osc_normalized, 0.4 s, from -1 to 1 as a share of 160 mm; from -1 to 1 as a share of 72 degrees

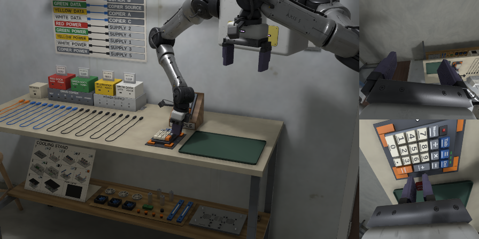R 85 -349 62, 5 -17 -98, -95 -31 0, 18. L 523 225 537, 0 0 -100, 0 -100 0, 94. Base. Camera 1516 783 800, -74 -58 -35, -62 79 1

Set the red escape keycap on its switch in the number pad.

[-0.045, -0.246, 0.025, -0.001, -0.001, 0.500, 0.70, 0.000, 0.000, 0.000, 0.000, 0.000, 0.000, -1.00, 0.000, 0.000, 0.000]
